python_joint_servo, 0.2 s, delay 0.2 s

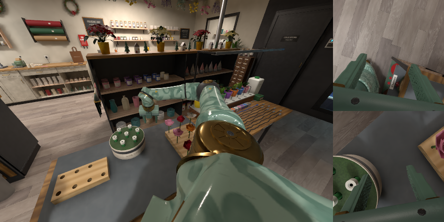R joints 99 85 -106 98 -132 91 -127, 408 -559 181, 12 -22 -97, -89 -45 0, 60. L joints -22 147 35 132 -94 80 106, 364 255 332, 18 30 -94, 85 -52 0, 71. Torso joints 411. Base. Head -66 32. Camera 80 -82 619, 35 -77 -54, -91 -41 0
right.servo_j([1.723, 1.479, -1.844, 1.712, -2.311, 1.580, -2.219])
right.gripper.move(0.060)
left.servo_j([-0.378, 2.566, 0.606, 2.306, -1.641, 1.392, 1.847])
left.gripper.move(0.071)
torso.move(0.411)
base.move(0.000, 0.000, 0.000)
head.move(-1.144, 0.566)

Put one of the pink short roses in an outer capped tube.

right.servo_j([1.733, 1.665, -1.783, 1.665, -2.258, 1.707, -2.263])
right.gripper.move(0.072)
head.move(-1.142, 0.566)
